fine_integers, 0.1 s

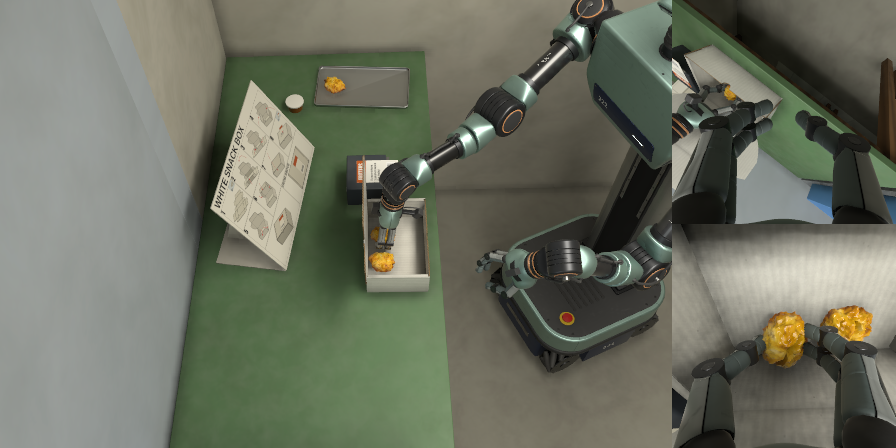R 702 -112 811, 14 -7 -99, 42 91 0, 36, tips 0 -26 145, 12 27 146, -12 26 147. L 556 157 910, 38 -47 -79, 6 87 -49, 25, tips 0 22 145, 12 -20 147, -12 -20 147. Base. Camera 1125 788 2368, -17 -53 -83, -92 39 -6
70190,-11189,81078,6464,29173,-549,3582,0,-2640,14501,1152,2667,14642,-1151,2639,14660,55572,15721,90964,-563,26506,-7102,2470,0,2154,14520,1152,-2014,14672,-1151,-2038,14687,0,0,0

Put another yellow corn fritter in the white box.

70173,-11170,80289,6464,29152,-525,3568,0,-2740,14501,1152,2767,14642,-1151,2739,14660,55566,15707,90976,-561,26505,-7102,2462,0,2104,14458,1152,-2003,14677,-1152,-2027,14692,6,10,-1
